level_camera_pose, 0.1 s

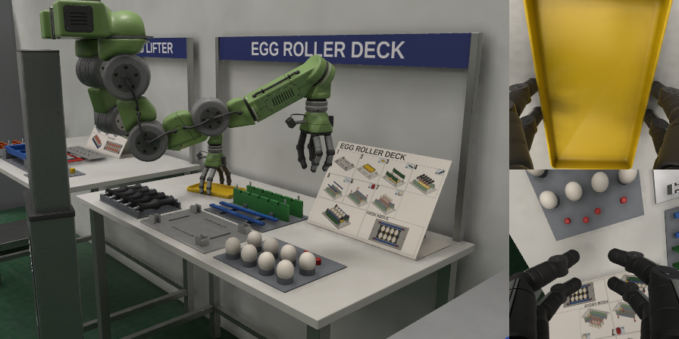R 167 323 1432, 0 100 0, -43 0 90, 30, tips 18 -23 146, 18 23 147, -18 23 147, -18 -23 147. L -157 566 2088, 0 100 1, 54 0 84, 117, tips 18 67 147, 18 -67 147, -18 -67 147, -18 67 147. Base. Camera 1434, 0 23 97, 100 0 0
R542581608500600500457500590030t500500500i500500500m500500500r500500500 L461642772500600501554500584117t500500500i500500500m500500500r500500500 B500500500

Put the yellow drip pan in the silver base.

R542581608500600500457500590031 Lt500499501i500505501m500504501r500495501
